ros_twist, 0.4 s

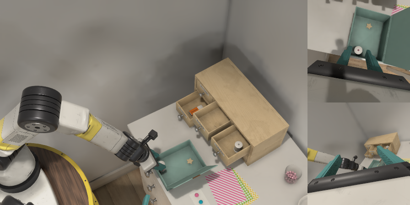R 452 -337 1242, 62 77 -18, 69 -64 -34, 110. L 554 -55 881, 42 0 -91, 0 -100 -1, 43. Camera 304 -673 2350, 20 49 -85, 89 -46 -5

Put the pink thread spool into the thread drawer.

right_twist: {linear: {x: -0.001, y: 0.000, z: 0.000}, angular: {x: 0.00, y: 0.00, z: 0.00}}
right_gripper: {position: 0.110}
left_twist: {linear: {x: 0.012, y: -0.001, z: -0.044}, angular: {x: 0.00, y: 0.00, z: 0.00}}
left_gripper: {position: 0.043}
